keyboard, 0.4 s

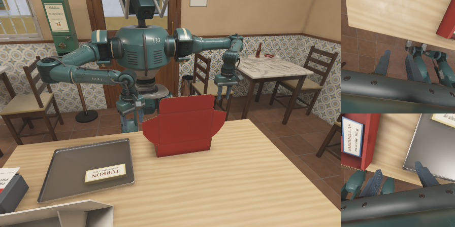R -159 483 678, 1 100 -1, -72 0 -70, 72. L 281 454 884, -1 100 -1, -98 -1 -20, 34. Base. Camera 1474, 1 54 84, 100 -1 0

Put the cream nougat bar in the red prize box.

R> a61 f8 s87 q31
